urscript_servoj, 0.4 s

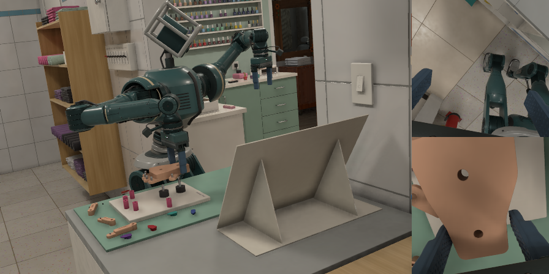R joints 93 88 -89 119 -88 93 -33, 350 -397 110, 1 0 -100, -91 42 -1, 67. L joints -9 121 37 124 -51 92 -133, 307 281 278, 0 0 -100, 0 -100 0, 110. Torso joints 383. Base. Camera 1291 -1471 529, -59 78 -22, 81 58 -11
servoj([1.6148, 1.5301, -1.5456, 2.0852, -1.5390, 1.6205, -0.5782]) # right
rq_move(101) # right
servoj([-0.1546, 2.1075, 0.6384, 2.1603, -0.8847, 1.6079, -2.3216]) # left
rq_move(0) # left
set_torso([0.383])
set_base([0.000, 0.000, 0.0000])

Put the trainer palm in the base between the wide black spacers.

servoj([1.5952, 1.5464, -1.5511, 2.1470, -1.5487, 1.6014, -0.5330]) # right
rq_move(123) # right
servoj([-0.1541, 2.1065, 0.6380, 2.1608, -0.8853, 1.6081, -2.3216]) # left
